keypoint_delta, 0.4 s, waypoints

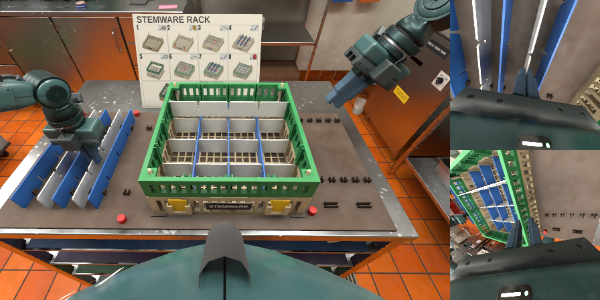R 245 290 411, -50 86 1, 86 50 -1, 15. L -343 448 373, 0 100 0, 100 0 -1, 2. Base. Head 0 48. Camera 503, 0 74 67, 100 0 0

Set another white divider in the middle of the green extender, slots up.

R500500500 L520382504495499497504499500 B500500500 E500500
